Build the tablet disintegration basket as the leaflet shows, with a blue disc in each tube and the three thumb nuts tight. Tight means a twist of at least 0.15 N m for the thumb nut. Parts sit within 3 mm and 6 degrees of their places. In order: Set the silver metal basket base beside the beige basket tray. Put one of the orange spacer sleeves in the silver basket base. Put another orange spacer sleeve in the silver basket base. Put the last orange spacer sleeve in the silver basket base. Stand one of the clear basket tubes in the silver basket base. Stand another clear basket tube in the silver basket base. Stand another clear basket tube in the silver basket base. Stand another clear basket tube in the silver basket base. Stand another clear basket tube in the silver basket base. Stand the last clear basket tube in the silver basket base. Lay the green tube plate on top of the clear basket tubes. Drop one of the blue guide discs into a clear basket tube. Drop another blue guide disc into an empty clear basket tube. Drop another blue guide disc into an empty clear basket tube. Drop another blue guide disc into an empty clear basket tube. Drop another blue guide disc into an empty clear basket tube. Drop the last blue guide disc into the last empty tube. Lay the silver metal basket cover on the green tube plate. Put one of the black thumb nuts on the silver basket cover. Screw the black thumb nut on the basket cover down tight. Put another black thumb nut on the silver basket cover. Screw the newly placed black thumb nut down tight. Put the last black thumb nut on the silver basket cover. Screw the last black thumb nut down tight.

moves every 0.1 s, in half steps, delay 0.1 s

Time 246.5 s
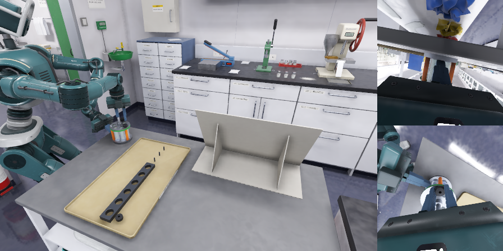C529 R414622493500600500596500527021e405560418 L405639487577539450555499584000e363570572

hold
R504502500500484500514
R504502500500464500508
R502502499500434500500
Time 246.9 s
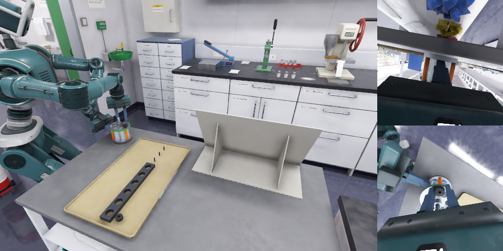C529 R414622493500600500592500539029e405560418 L405639487577539450555499584000e363570572

R502502499500410500500e501490502
R502502499500398500500
R502500499500394500500
R500502500501394502500
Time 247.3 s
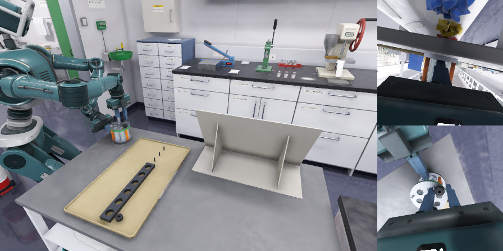C529 R414622493501600500544500590029e405558418 L405639487577539450555499584000e363570572

R502502499501394502500
R503502501500394500500
R503502501500396500500
R500502500500396500500e501490502
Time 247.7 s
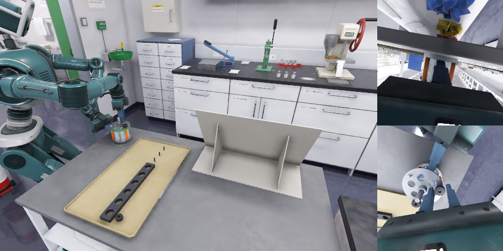C529 R414622493500600500478500597029e405559418 L405639487577539450555499584000e363570572

R502502499500394500500
R503500501500394500500
R502502499500394500500
R502502499500394500500
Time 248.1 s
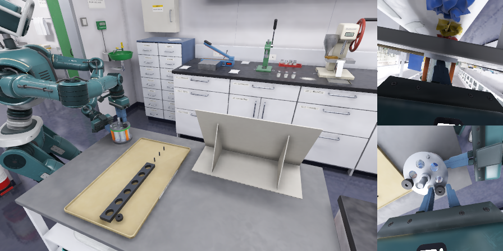C529 R414622493500600500411500545029e405558418 L405639487577539450555499584000e363570572

R502502499500396500500
R503502501500396500500
R502502499500394500500e501492502
R502502499498394501500
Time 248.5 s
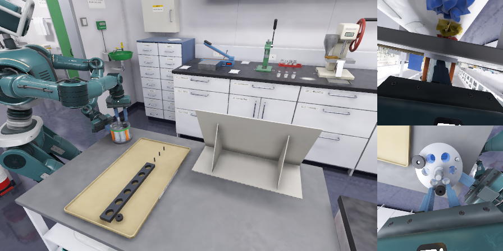C529 R414622493501600500405501470029e405557418 L405639487577539450555499584000e363570572

R503500501500394500500
R503500501501396502500
R502502499500396500500
R502502499500394500500
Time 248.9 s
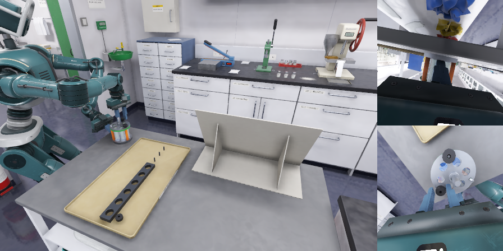C529 R414622493500600500453500412029e405557418 L405639487577539450555499584000e363570572

R502502499500394500500e501494502
R503502501498396501500
R503502501500394500500
R502502499500394500500
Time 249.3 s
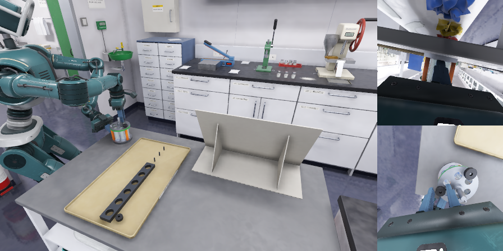C529 R414622493500600500529500404029e405556419 L405639487577539450555499584000e363570572

R502502499500394500500
R502502499498394501500
R503502501498402501500e503494501
R501500502500438500500
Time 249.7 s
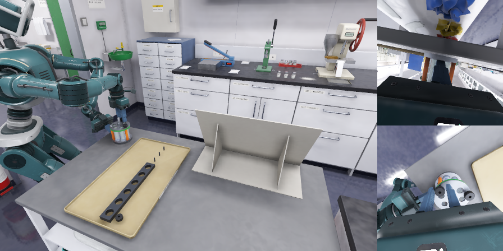C529 R414622493500600499587499451029e405556419 L405639487577539450555499584000e363570572

hold
R502502499
hold
hold
hold
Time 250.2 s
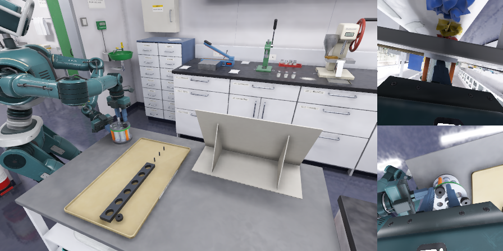C529 R414622493501600500591499460029e405556419 L405639487577539450555499584000e363570572

hold
R502502499501514502485
R502502499501534502500
R503502501500564500500
R503502501500590500500
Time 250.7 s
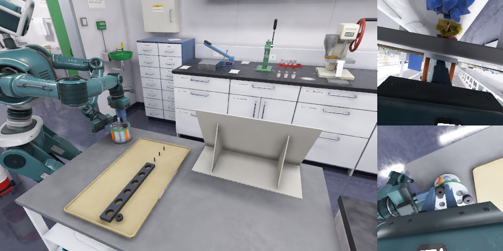C529 R414622493500600500583500444022e405556418 L405639487577539450555499584000e363570572

R503502501500604500500e503498501
R503502501500606500500
R503502501500606500490
R503502501500606500500
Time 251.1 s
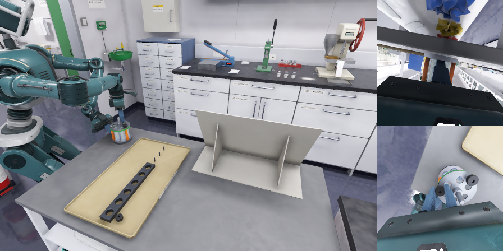C529 R414622493500600500513500401022e405557419 L405639487577539450555499584000e363570572

R503502501500604500500
R503502501500604500500e502494499
R503502501500606500500
R503502501500606500500
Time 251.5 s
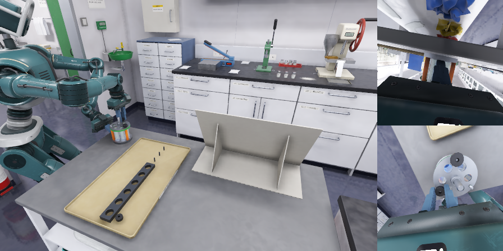C529 R414622492500600500448500415021e405557419 L405639487577539450555499584000e363570572

R503502501500606500500
R503502501500606500500
R503502501500606500500
R504502503500606500500
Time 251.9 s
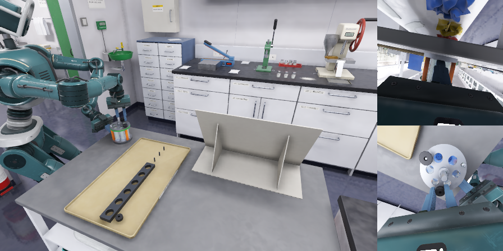C529 R414622492500600500403500476021e405557418 L405639487577539450555499584000e363570572

R504502503500604500500e501498502
R504502503500604500500
R504502503500606500500
R504502503500606500500
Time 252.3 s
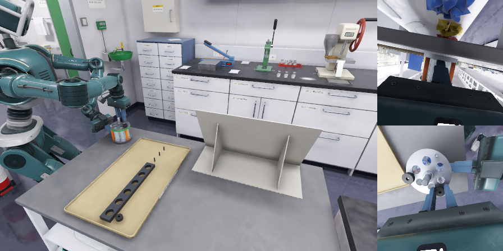C529 R414622492500600499414500551021e405558419 L405639487577539450555499584000e363570572

R504502503502606499500
R505502502502606499500e500498500
R505502502500606500500
R505502502500606500500
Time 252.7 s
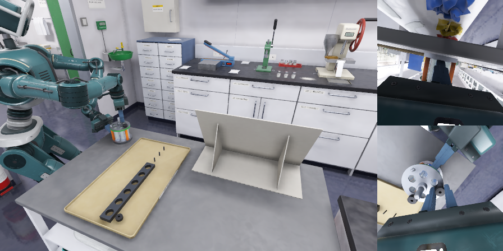C529 R414622492500600500484500599021e405558418 L405639487577539450555499584000e363570572

R504502500500606500500
R504502500500606500500
R504502500500606500500
R504502500499606498500e501498502
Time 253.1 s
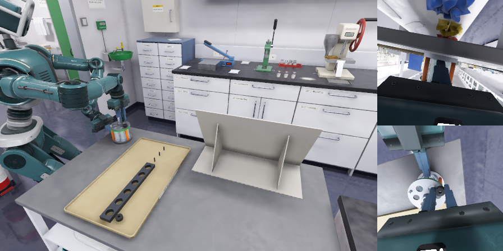C529 R414622493500600500558500581021e404560418 L405639487577539450555499584000e363570572

R504502500500604500500
R504502500500598500500
R504502500500562500500
R504502500500524500500
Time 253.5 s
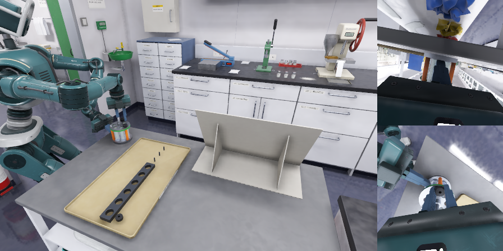C529 R414622493500600500596500530021e405560418 L405639487577539450555499584000e363570572

hold
hold
R504502500500484500514
R504502500500464500508
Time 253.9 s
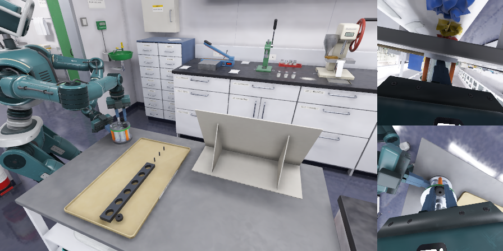C529 R414622493500600500595500531027e405560418 L405639487577539450555499584000e363570572

R502502499500434500500
R500500500500408500500e501492502
R502500499500396500500
R502502499500394500500
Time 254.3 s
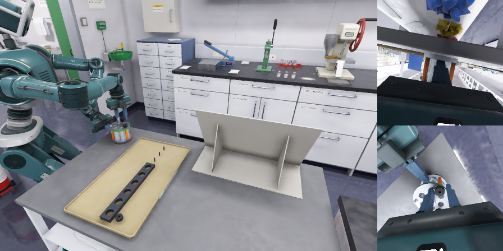C529 R414622493501600500568500573029e405559418 L405639487577539450555499584000e363570572

R502502499500396500500
R502502499500396500500
R503502501498394501500e502494504
R503502501498394501500
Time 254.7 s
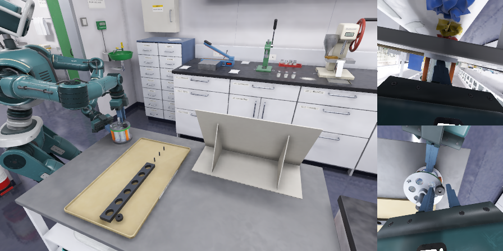C529 R414622492500600500487500599029e405559418 L405639487577539450555499584000e363570572

R501500502500394500500
R500502500501394502500
R502502499501396502500e500496500
R502502499500396500500
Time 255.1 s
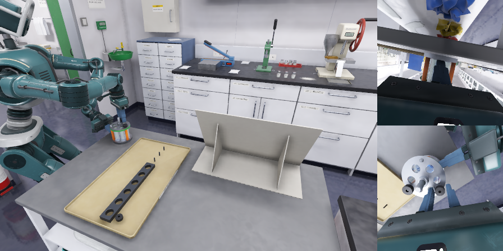C529 R414622493500600500427500569029e405558419 L405639487577539450555499584000e363570572

R502502499500394500500
R502502499500394500500
R503502501500396500500e501494502
R502502499500396500500
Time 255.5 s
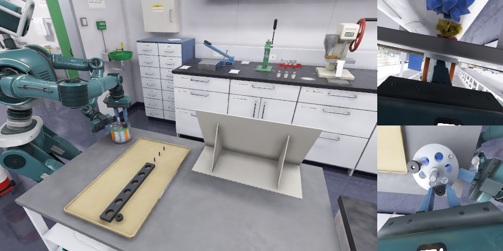C529 R414622493501600500400501498029e405558419 L405639487577539450555499584000e363570572

R502500499500394500500
R503500501501394502500
R503502501501394502500
R502502499500394500500e501494502
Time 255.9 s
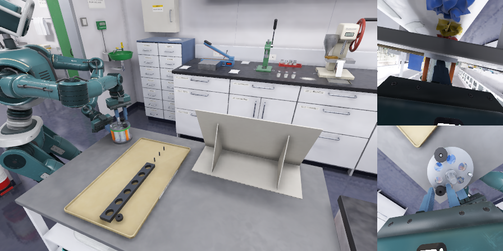C529 R414622493500600500430500428029e405557418 L405639487577539450555499584000e363570572

R502502499500394500500
R503500501500396500500
R503502501500396500500
R502502499500394500500
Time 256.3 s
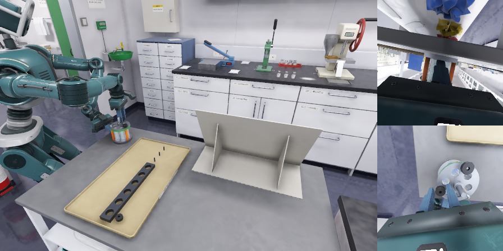C529 R414622493500600500510500401029e405557418 L405639487577539450555499584000e363570572

R502502499498394501500e503494501
R502502499500396500500
R503502501500394500500
R502502499500402500500
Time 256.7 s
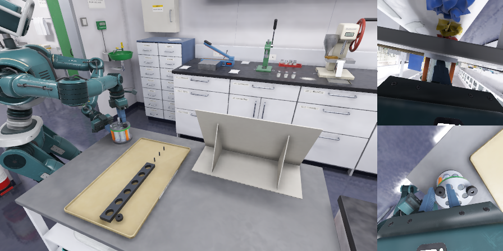C529 R414622493500600500577500437029e405556419 L405639487577539450555499584000e363570572

R502502499500438500500
hold
R503502501500496500500
hold
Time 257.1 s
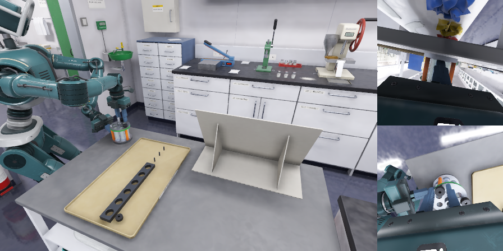C529 R414622493501600500592500461029e405556418 L405639487577539450555499584000e363570572

hold
R502502499498518501481
R502502499498538501500
R500500500500568500500e502498499
R503500501502594499500
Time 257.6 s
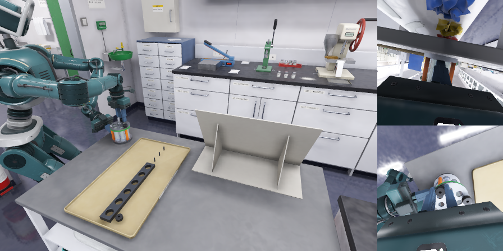C529 R414622493500600499583499444022e405556419 L405639487577539450555499584000e363570572

R503502501500608500500
R503502501500610500500e501500502
R503502501500612500500
R503500501500612500500
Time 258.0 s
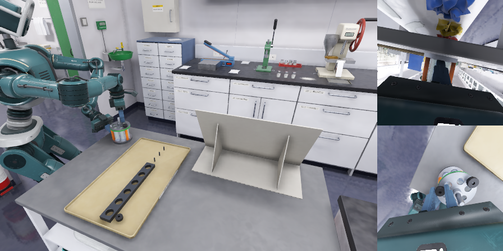C529 R414622493500600499518499402022e405557419 L405639487577539450555499584000e363570572

R503502501500612500500
R503502501500610500500e501498502
R503500501500610500500
R503500501500610500500
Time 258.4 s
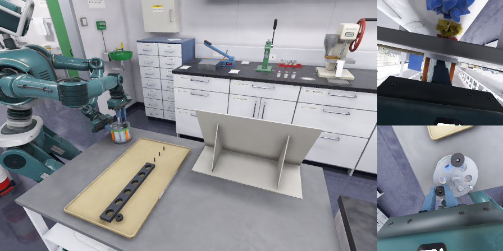C529 R414622492500600500449500414022e405557419 L405639487577539450555499584000e363570572

R503500501500612500500
R503500501500612500500
R503500501500612500500e501496502
R504502503500610500500
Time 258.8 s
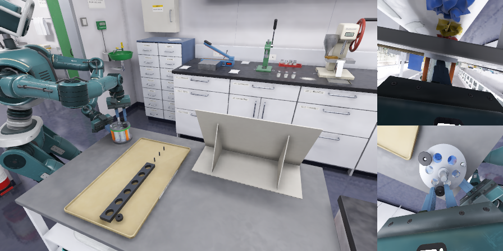C529 R414623492500600500401500489022e405558418 L405639487577539450555499584000e363570572

R504500503500610500500
R504500503500612500500
R504500503500612500500
R504500503500604500500
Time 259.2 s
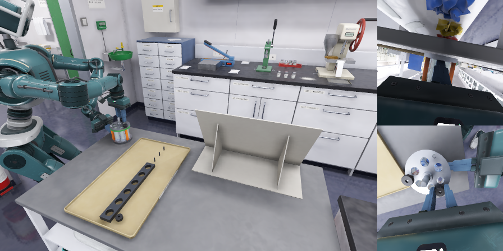C529 R414623492500600500424500565022e405558418 L405639487577539450555499584000e363570572

R505500502500566500500
hold
hold
hold
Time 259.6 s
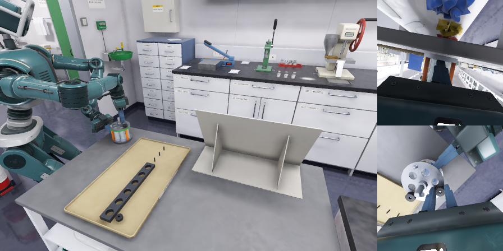C529 R414623492500600500455500589022e405559418 L405639487577539450555499584000e363570572

R505500502500514500500e501494502
R505500502500530500500
R505500502501546497500
R504502500501556497500
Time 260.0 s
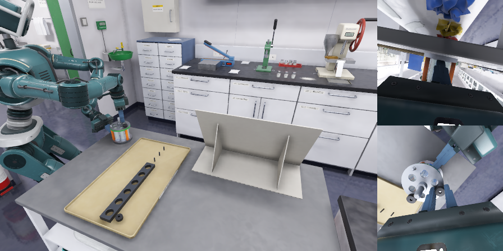C529 R414623492500600500468500595022e405558418 L405639487577539450555499584000e363570572

R503500501500550500500
R502500499500534500500
R501500502500516500500
hold
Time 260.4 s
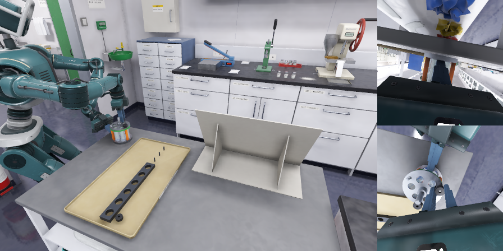C529 R414623493501600500499500600021e405559418 L405639487577539450555499584000e363570572

hold
R501502502500514500500
R501502502500532500500
R501502502500548500500
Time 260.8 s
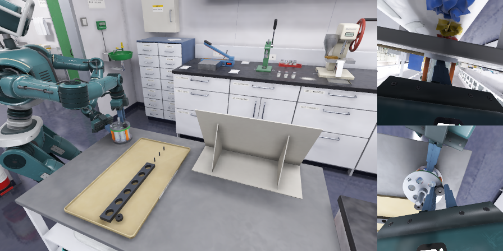C529 R414623493501600500507500600021e405559418 L405639487577539450555499584000e363570572

R501502502501558502500e501494502
R501502502501552502500
R501502502500536500500
R501502502500520500500
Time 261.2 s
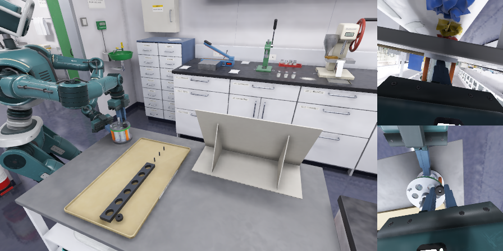C529 R414623492500600500542500591021e405558418 L405639487577539450555499584000e363570572

hold
hold
R501502502501500502515
R501502502501500502511
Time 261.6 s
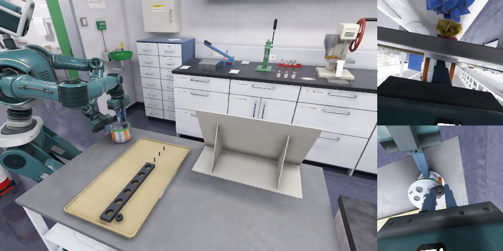C529 R414623492501600500547500588021e405559418 L405639487577539450555499584000e363570572

hold
hold
R502498499
R502484499
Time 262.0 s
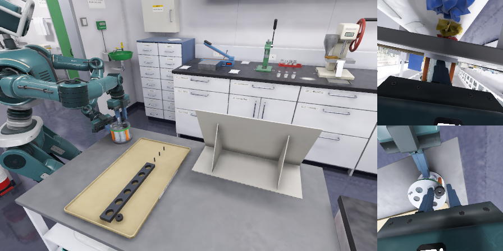C529 R414622493500600500547500588032e405559418 L405639487577539450555499584000e363570572

R502464499
R504438498500492500500
R505420493500480500500
R511428461500468500500
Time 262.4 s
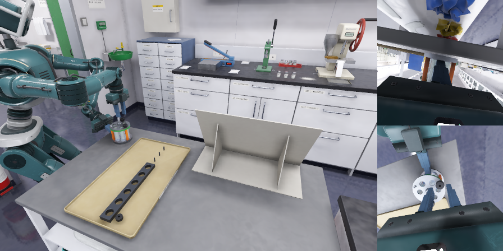C529 R414612492500600500543500590032e404556418 L405639487577539450555499584000e363570572

R519452423500462500500
R523474401500456500500
R523484396500450500500
R525492395498444501500
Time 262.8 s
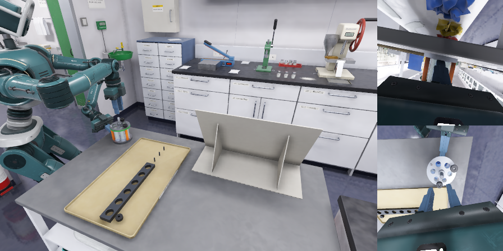C529 R419602473501600501510499600032e395552401 L405639487577539450555499584000e363570572

R525496395498440501500
R526498392498438501500
R526498392500436500500
R525500395500432500500
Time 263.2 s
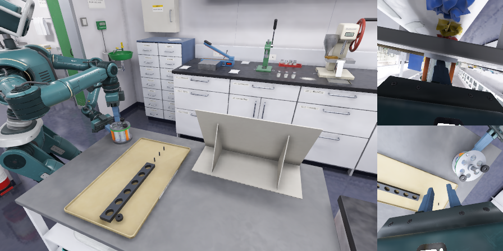C529 R424601450500600501465500594032e383554387 L405639487577539450555499584000e363570572

R525502395500430500500
R525504395500430500500
R524506393500428500500
R524508393497426499500
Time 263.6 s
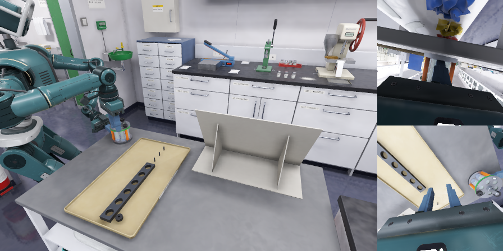C529 R428601431500600501428499569032e374555381 L405639487577539450555499584000e363570572

R524510393497426499500
R525510395500428500500
R525512395500428500500
R525514395500430500500
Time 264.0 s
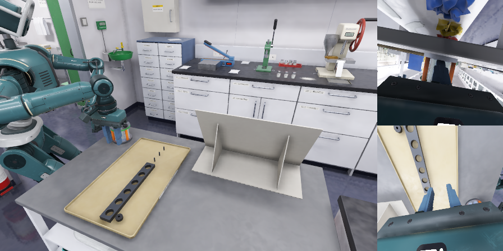C529 R434603405500600501401500516032e365556375 L405639487577539450555499584000e363570572

R525518395498432501500
R525520395497434499500
R523522396499436498500
R522528399500438500500
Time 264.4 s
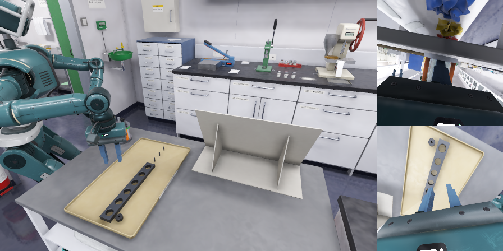C529 R439607383500600501405500469032e364556375 L405639487577539450555499584000e363570572

R523536401500442500500
R523550408498446501500
R520564420497450499500
R514582452497456499500e529506517 Le502504495
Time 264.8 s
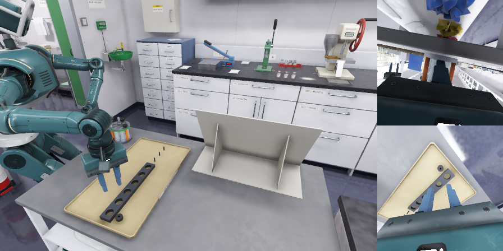C529 R442615365499600501422500437032e368557377 L405639487577539450555499584000e363570572

R508590480500464500500
R505574497499476498500
R500552500499488498500
R501526502500496500500
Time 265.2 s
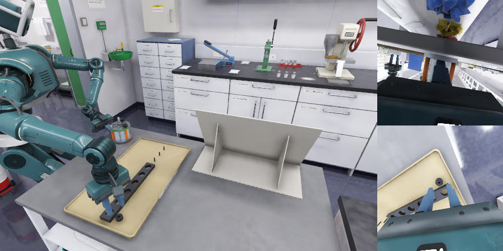C529 R443631361500600500438500421032e373559380 L405639487577539450555499584000e363570572

R503510501
hold
hold
R504514500
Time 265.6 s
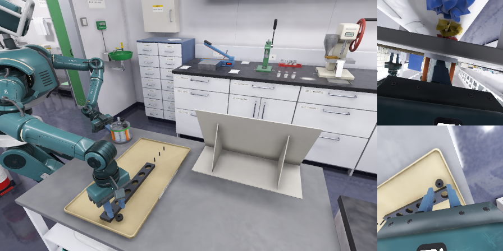C529 R444633361499600500439500421032e374560380 L405639487577539450555499584000e363570572

R507528501500498500500
R505536502
R502534499
R502532499
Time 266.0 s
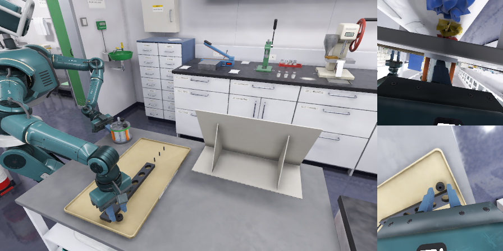C529 R444639361499600500439500420032e376561382 L405639487577539450555499584000e363570572

R502526499
R503516501
hold
hold
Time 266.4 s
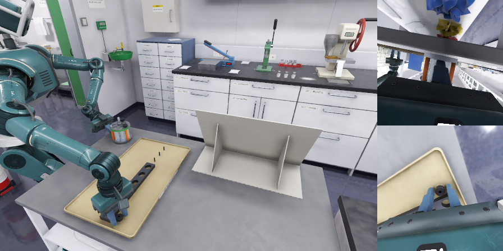C529 R444643361499600501439500420032e377563383 L405639487577539450555499584000e363570572

hold
hold
R502502499500500500487
hold
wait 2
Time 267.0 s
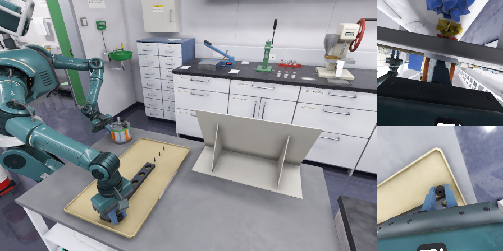C529 R444643361500600501439500420022e377563383 L405639487577539450555499584000e363570572

R501492502
R503476501500500500495
R498454510500496500500
R494434528501490502500
R483430551501480502500
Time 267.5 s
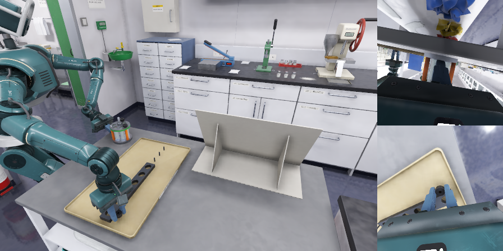C529 R444635362500600500441500419022e373559380 L405639487577539450555499584000e363570572

R476442577501472502500
R469458594501464502500
R469468601501458502500
R468474604503456501500
